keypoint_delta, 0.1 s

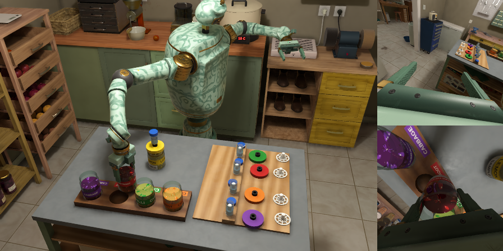R -298 995 1074, -1 100 0, 54 0 84, 80. L 578 859 1862, 13 34 -93, -99 -1 -14, 110. Base. Camera 1125, -2 58 82, 100 3 0

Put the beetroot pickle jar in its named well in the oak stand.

R480501481508500506497500489 L500500500 B500500500
